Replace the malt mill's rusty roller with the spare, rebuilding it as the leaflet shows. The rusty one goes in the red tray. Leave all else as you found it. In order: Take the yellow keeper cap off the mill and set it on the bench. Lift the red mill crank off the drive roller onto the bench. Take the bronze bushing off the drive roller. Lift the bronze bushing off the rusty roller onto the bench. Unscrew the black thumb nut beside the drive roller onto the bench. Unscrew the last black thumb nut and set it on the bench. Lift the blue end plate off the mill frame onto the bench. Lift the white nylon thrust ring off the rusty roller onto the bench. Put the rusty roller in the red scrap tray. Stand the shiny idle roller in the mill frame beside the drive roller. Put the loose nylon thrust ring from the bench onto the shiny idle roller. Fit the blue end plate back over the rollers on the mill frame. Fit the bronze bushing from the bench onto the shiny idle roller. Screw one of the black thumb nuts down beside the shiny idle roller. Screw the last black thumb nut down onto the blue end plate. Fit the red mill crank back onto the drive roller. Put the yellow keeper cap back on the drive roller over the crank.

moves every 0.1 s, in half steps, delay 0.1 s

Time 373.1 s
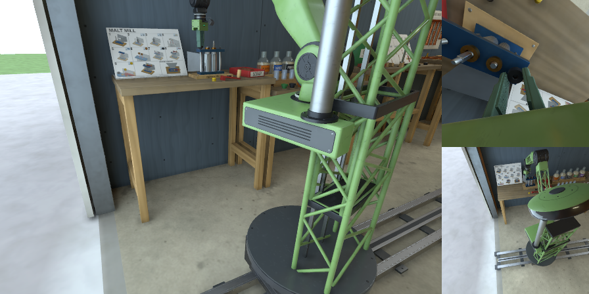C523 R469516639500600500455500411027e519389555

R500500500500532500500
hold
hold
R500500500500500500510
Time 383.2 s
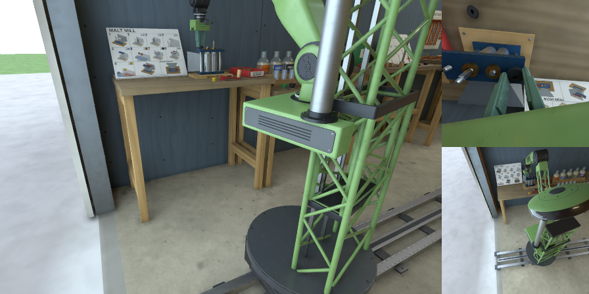C523 R469516639500600500430500429027e519389556

hold
hold
R500500500500486500500
R500498500500456500500
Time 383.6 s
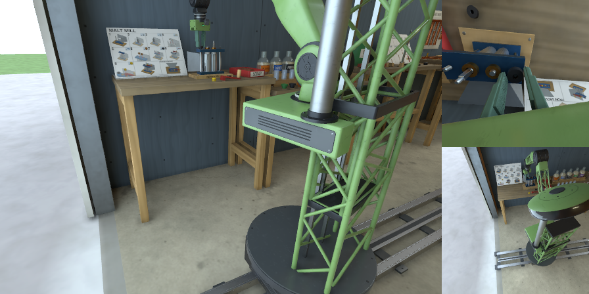C523 R469516639500600500431500428032e519389556

R500498500500430500500
R500498500500422500500
R500500500500422500500
R500500500500422500500
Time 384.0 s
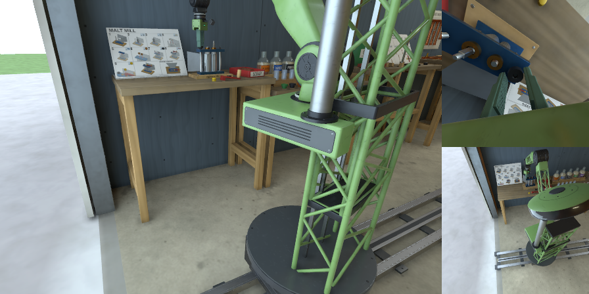C523 R469516639500600500476500403032e519389555

R500500500500420500500
R500500500500420500500
R500500500500422500500
R500500500500422500500
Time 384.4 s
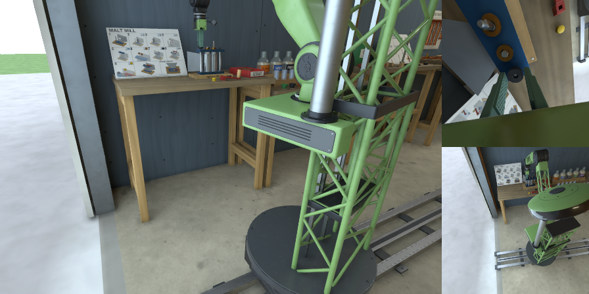C523 R469516639500600500536500407032e519389555

R500500500500420500500
R500500500500420500500
R500500500500422500500
R500500500500422500500
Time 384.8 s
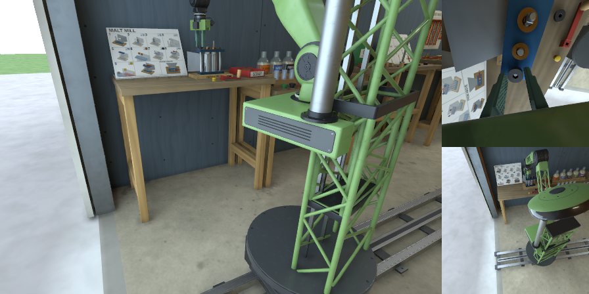C523 R469516639500600500583500444032e519389555

R500500500500422500500
R500500500500422500500
R500500500500420500500
R500500500500420500500
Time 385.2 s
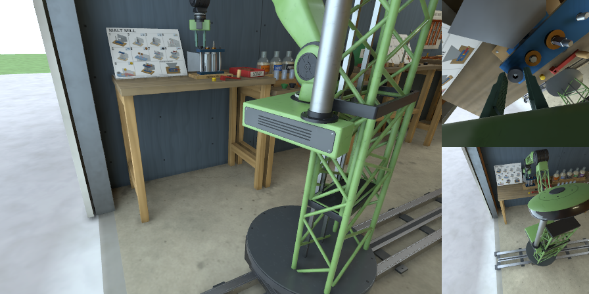C523 R469516639500600500600500502032e519389555

R500500500500422500500
R500500500500422500500
R500500500500420500500
R500500500500420500500
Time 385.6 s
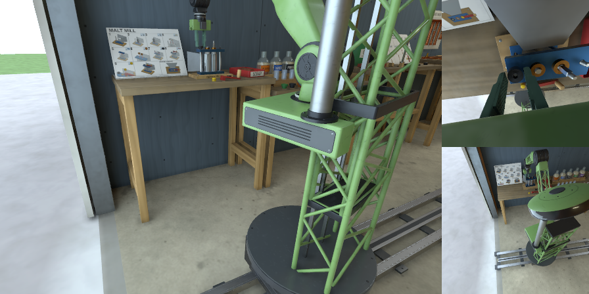C523 R469516639500600500581500559032e519389555

R500500500500422500500
R500500500500422500500
R500500500500422500500
R500500500500422500500
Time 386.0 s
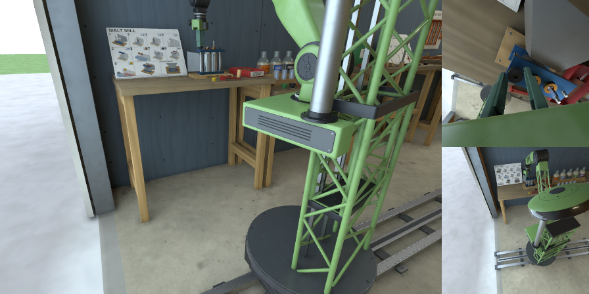C523 R469516639500600500533500595032e519389556

R500500500500420500500
R500500500500420500500
R500500500501422499500
R500500500501422499500
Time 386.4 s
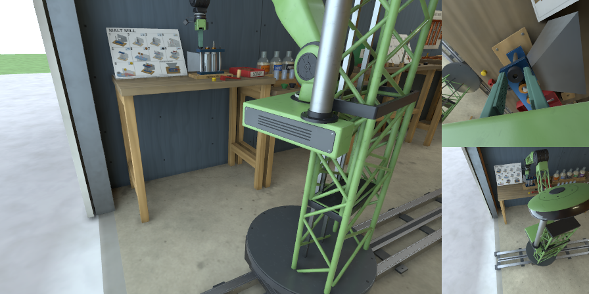C523 R469516639500600500472501596032e519389556

R500500500500420500500
R500500500500420500500
R500500500500422500500
R500500500500422500500
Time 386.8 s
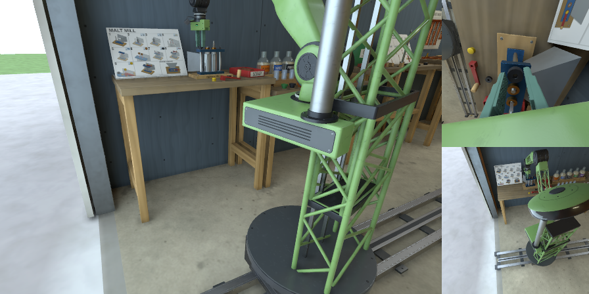C523 R469516638501600500422500563032e519389555

R501500501500422500500
R500500500500422500500
R500500500500420500500
R500500500500420500500
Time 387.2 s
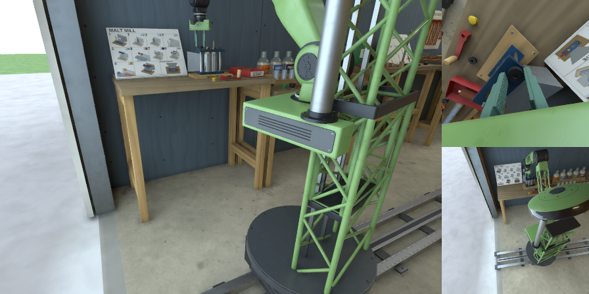C523 R469516639500600500400500507032e519389555

R500500500500440500500
R500500500500472500500
hold
hold
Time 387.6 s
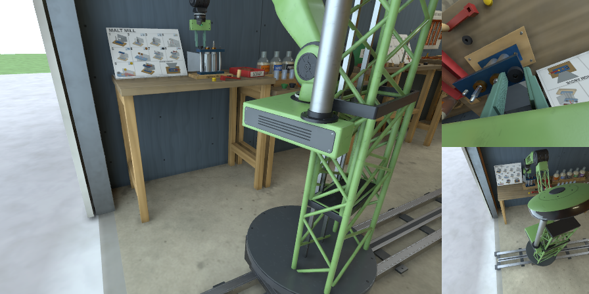C523 R469516639500600500404500472032e519389555

R500500500500500500468
hold
hold
hold
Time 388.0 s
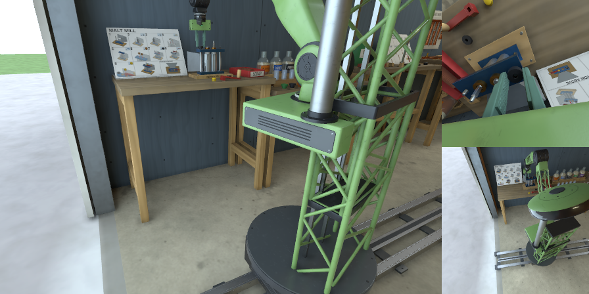C523 R469516639500600500404500472028e519389555

R500500500500506500500
R500500500500534500500
R500500500500564500500
R500500500500578500500
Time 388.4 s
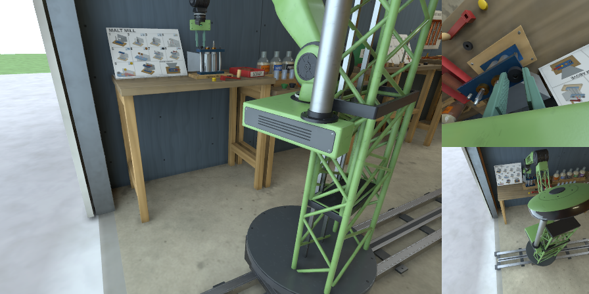C523 R469516639500600500401500489027e519389555

R500500500500580500500
R500500500500578500500
R500500500500578500500
R500500500500580500500
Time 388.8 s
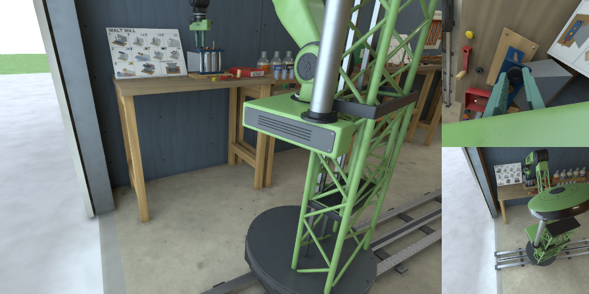C523 R469516639501600500412501548027e519389555

R500500500500580500500
R500500500500578500500
R500500500500578500500
R500500500500580500500
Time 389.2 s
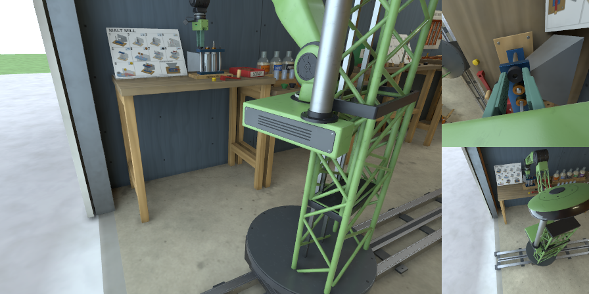C523 R469516639501600500456501590027e519389556

R500500500500580500500
R500500500500578500500
R500500500500578500500
R500500500500580500500
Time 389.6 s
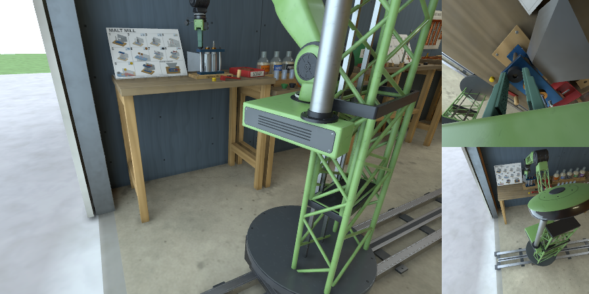C523 R469516639500600500515500599027e519389556

R500500500500580500500
R500500500500578500500
R500500500500578500500
R500500500500580500500
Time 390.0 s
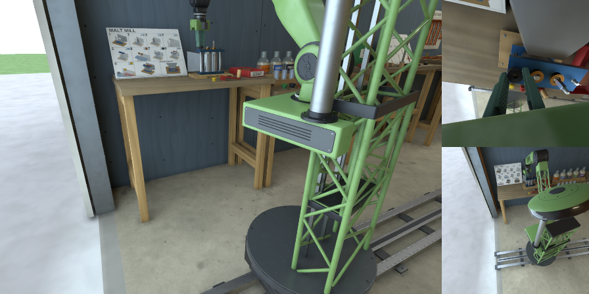C523 R469516639500600499569500572027e519389556

R500500500500580500500
R500500500500578500500
R500500500500578500500
R500500500500578500500
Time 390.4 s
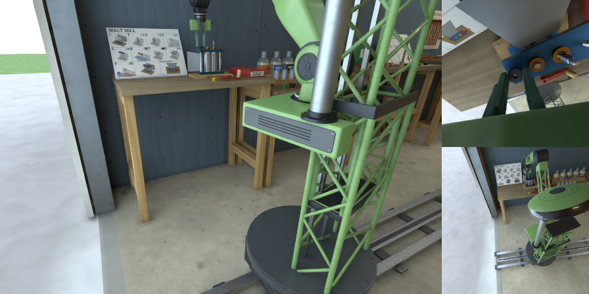C523 R469516639500600500598500520027e519389556

R500500500500580500500
R500500500500580500500
R500500500500578500500
R500500500500578500500
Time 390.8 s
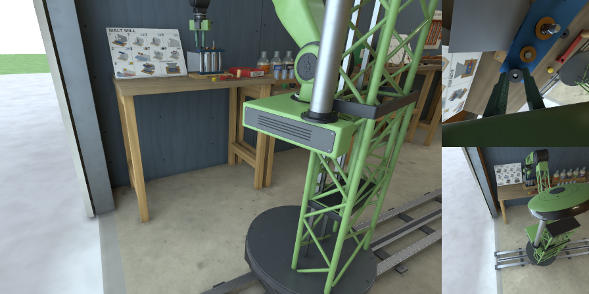C523 R469516639500600500592500460027e519389556

R500500500500580500500
R500500500500580500500
R500500500500578500500
R500500500500578500500
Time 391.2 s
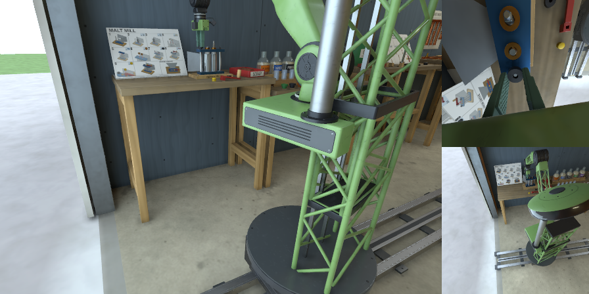C523 R469516639500600500552500415027e519389556

R500500500500578500500
R500500500500580500500
R500500500500580500500
R500500500500578500500
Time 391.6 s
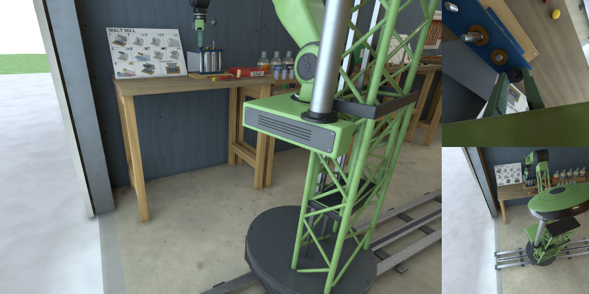C523 R469516639500600500494500400027e519389555

R500500500500578500500
R500500500500580500500
R500500500500570500500
R500500500500538500500
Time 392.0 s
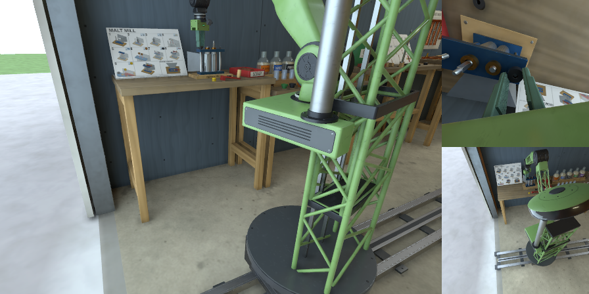C523 R469516639500600500438500421027e519389555

hold
hold
R500500500500500500510
R500500500500500500505
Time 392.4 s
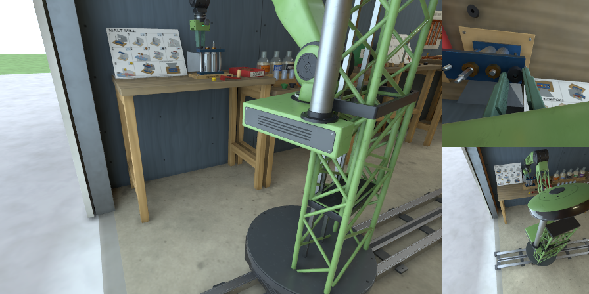C523 R469516639500600500431500428028e519389555

hold
R500500500500476500500
R500500500500442500500
R500500500500424500500
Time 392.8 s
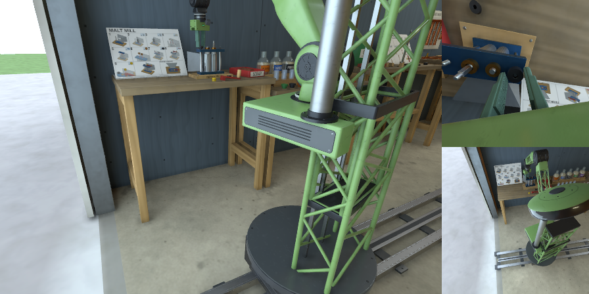C523 R469516639500600500441500419032e519389555

R500500500500418500500
R500500500500418500500
R500500500500420500500
R500500500500420500500
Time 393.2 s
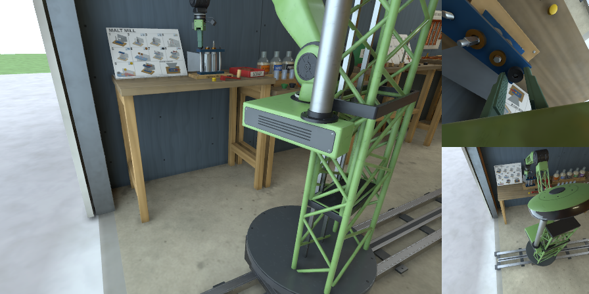C523 R469516639500600500500500400032e519389555

R500500500500420500500
R500500500500420500500
R500500500500418500500
R500500500500418500500
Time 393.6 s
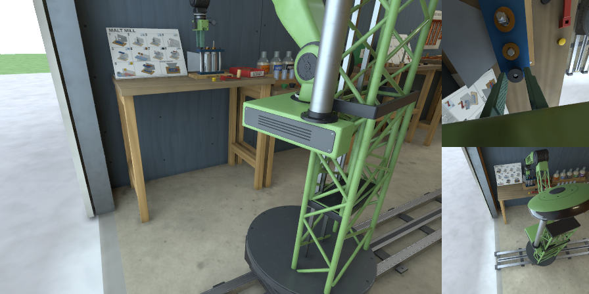C523 R469516639500600500558500418032e519389555

R500500500500420500500
R500500500500420500500
R500500500500420500500
R500500500500420500500
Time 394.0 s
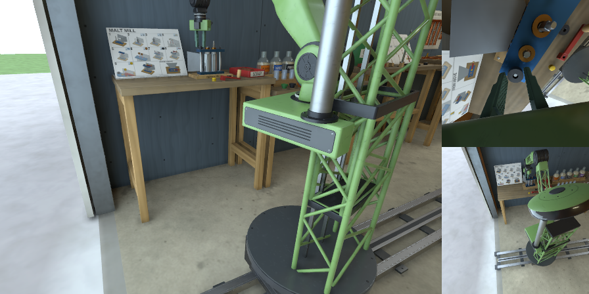C523 R469516639500600500595500468032e519389556

R500500500500420500500
R500500500500418500500
R500500500500418500500
R500502500500420500500
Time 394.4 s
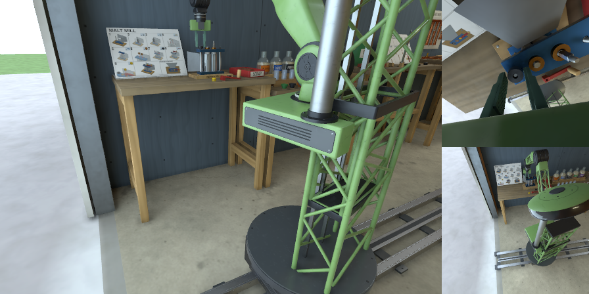C523 R469516639500600500596500529032e519389556

R500502500500420500500
R500502500500420500500
R500502500501420499500
R500504500501418499500
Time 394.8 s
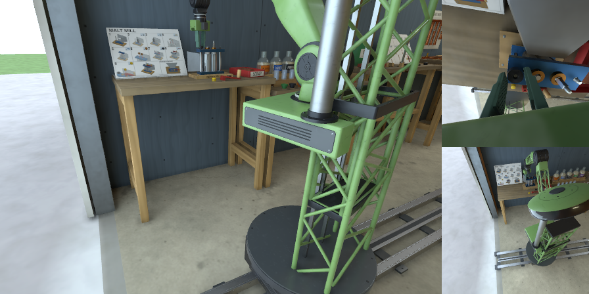C523 R469517639500600499561500579032e519389556

R500504500500420500500
R500502500500444500500
R500500500500478500500
hold
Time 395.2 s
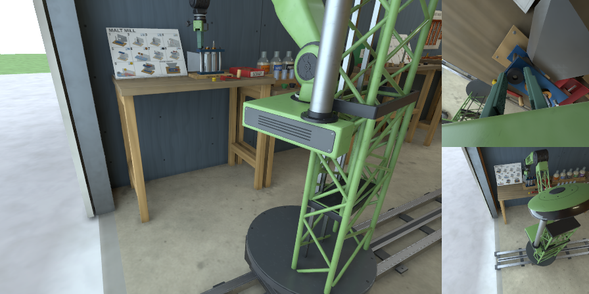C523 R469517639500600500516500599032e518390556

hold
R501500499500500500468
hold
R500500500
hold
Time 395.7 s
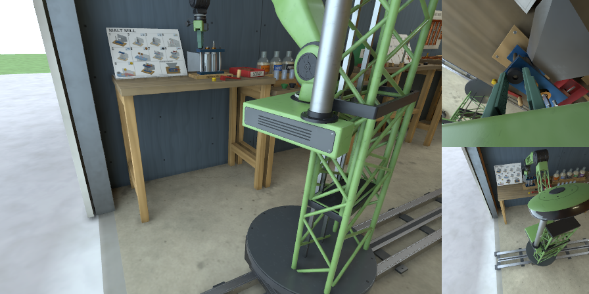C523 R469517639500600500516500599028e519390556

R500500500500510500500
R500500500500540500500
R500500500500568500500
R500500500500578500500
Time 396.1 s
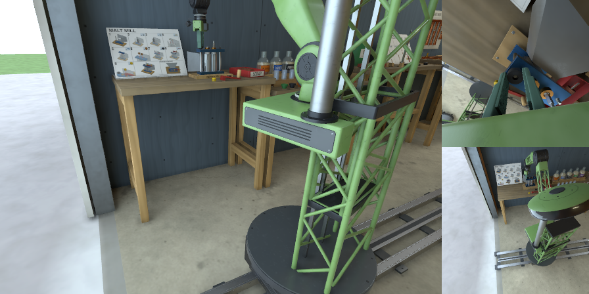C523 R469517639500600500530500596027e518390556

R500500500500578500500
R500500500500578500500
R500500500500578500500
R500500500499578501500
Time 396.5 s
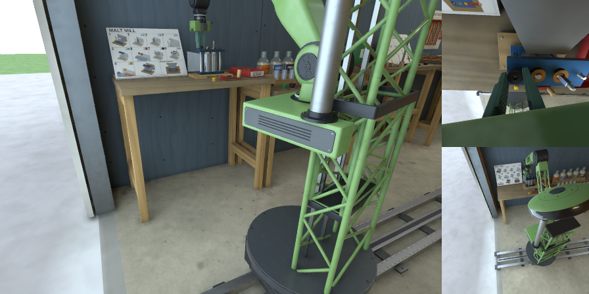C523 R469517639500600500578500562027e518390556

R500500500499578501500
R500500500500578500500
R500500500500578500500
R500500500501580501500
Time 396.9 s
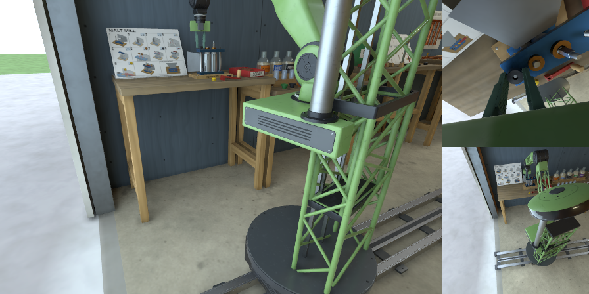C523 R469517638500600500600500507027e518390556

R500500500501580501500
R500500500499578501500
R500500500499578501500
R500500500500578500500
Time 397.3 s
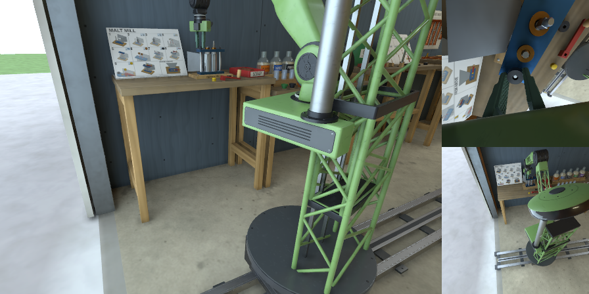C523 R469517639500600500586500448027e518390556

R500500500500578500500
R500500500500578500500
R500500500500578500500
R500500500500574500500
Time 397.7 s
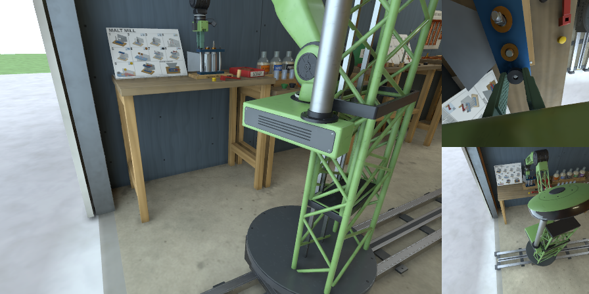C523 R469517639500600500542500409027e519390556

R500500500500548500500
hold
hold
hold
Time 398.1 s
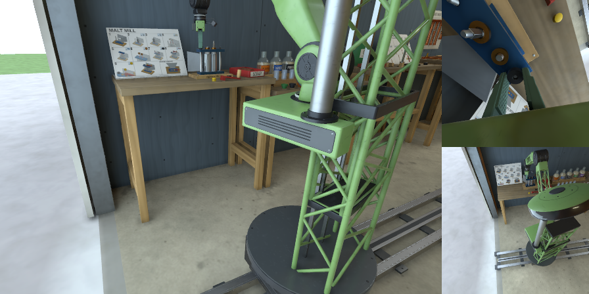C523 R469517639500600500509500400027e519390556

R500500500500504500510
R500500500500504500505
hold
hold
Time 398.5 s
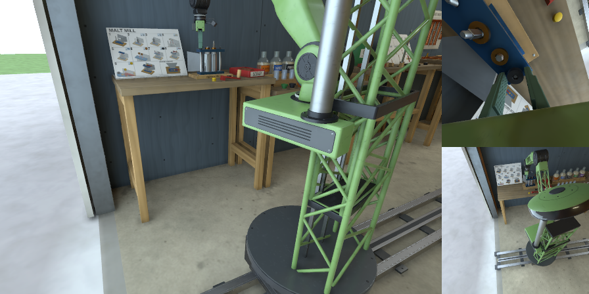C523 R469517639500600500507500400032e519390556

R500490500
R500474500
R500470500500480500500
R500486500500448500500
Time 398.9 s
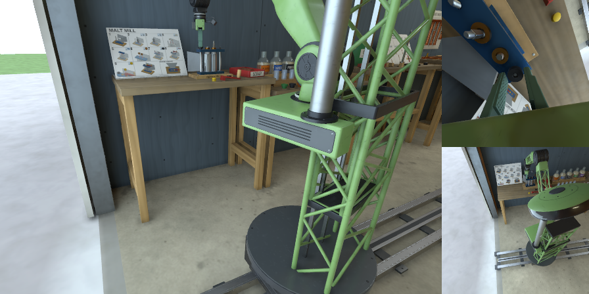C523 R469515638500600500507500400032e519389555

R500498500500428500500
R500500500500422500500
R500500500500420500500
R500502500500420500500
